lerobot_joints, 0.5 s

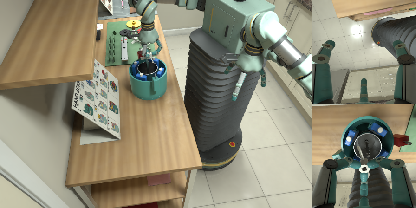R joints 96 27 -79 107 -125 126 0, 450 -90 1106, 0 1 -100, -79 -61 -1, 18, tips 0 -16 131, 15 9 131, -15 9 131. L joints 101 74 -58 133 -127 161 -92, 276 347 1188, 0 0 -100, 1 -100 0, 142, tips 0 82 147, 71 -41 147, -71 -41 147. Torso joints 418. Base. Camera 838 748 1780, -29 -59 -75, -88 47 -3
{"right_j1.pos": 96.1, "right_j2.pos": 27.2, "right_j3.pos": -79.1, "right_j4.pos": 107.5, "right_j5.pos": -125.3, "right_j6.pos": 125.8, "right_j7.pos": -0.5, "right_grip.pos": 13, "right_thumb_x.pos": 0.0, "right_thumb_y.pos": -16.3, "right_thumb_z.pos": 131.0, "right_index_x.pos": 15.3, "right_index_y.pos": 8.6, "right_index_z.pos": 131.2, "right_middle_x.pos": -15.2, "right_middle_y.pos": 9.1, "right_middle_z.pos": 131.5, "left_j1.pos": 101.0, "left_j2.pos": 73.6, "left_j3.pos": -57.8, "left_j4.pos": 132.9, "left_j5.pos": -127.1, "left_j6.pos": 161.0, "left_j7.pos": -92.2, "left_grip.pos": 100, "left_thumb_x.pos": 0.0, "left_thumb_y.pos": 82.1, "left_thumb_z.pos": 146.8, "left_index_x.pos": 71.1, "left_index_y.pos": -41.2, "left_index_z.pos": 146.5, "left_middle_x.pos": -71.3, "left_middle_y.pos": -41.1, "left_middle_z.pos": 146.7, "t1.pos": 418.3, "forward.pos": 0.0, "left.pos": 0.0, "turn_left.pos": 0.0}

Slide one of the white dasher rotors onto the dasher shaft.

{"right_j1.pos": 96.1, "right_j2.pos": 29.0, "right_j3.pos": -79.6, "right_j4.pos": 106.8, "right_j5.pos": -126.3, "right_j6.pos": 126.6, "right_j7.pos": 2.7, "right_grip.pos": 3, "right_thumb_x.pos": 0.0, "right_thumb_y.pos": 0.9, "right_thumb_z.pos": 118.1, "right_index_x.pos": -6.8, "right_index_y.pos": -5.1, "right_index_z.pos": 111.8, "right_middle_x.pos": 7.7, "right_middle_y.pos": -5.7, "right_middle_z.pos": 110.2, "left_j1.pos": 101.1, "left_j2.pos": 73.5, "left_j3.pos": -57.8, "left_j4.pos": 132.9, "left_j5.pos": -127.2, "left_j6.pos": 161.1, "left_j7.pos": -92.2, "left_grip.pos": 100, "left_thumb_x.pos": 0.0, "left_thumb_y.pos": 82.2, "left_thumb_z.pos": 147.0, "left_index_x.pos": 71.1, "left_index_y.pos": -41.1, "left_index_z.pos": 146.6, "left_middle_x.pos": -71.2, "left_middle_y.pos": -41.0, "left_middle_z.pos": 146.8, "t1.pos": 418.3, "forward.pos": 0.0, "left.pos": -0.1, "turn_left.pos": 0.0}
